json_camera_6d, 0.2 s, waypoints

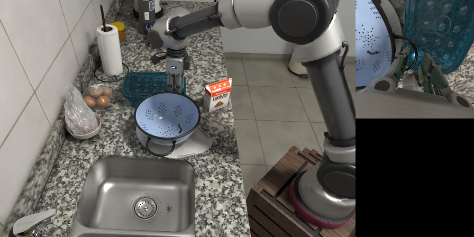R -8 -114 988, -2 69 72, 17 -71 68, 32. Camera 732, 2 -69 -72
{"arm": {"position": [-0.008, -0.114, 0.988], "rotation": [-0.986, -0.133, 0.101, 0.166, -0.711, 0.684], "gripper": 0.032}}

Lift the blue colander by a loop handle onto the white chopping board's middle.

{"arm": {"position": [-0.009, -0.134, 0.970], "rotation": [-0.986, -0.133, 0.101, 0.166, -0.711, 0.684], "gripper": 0.032}}
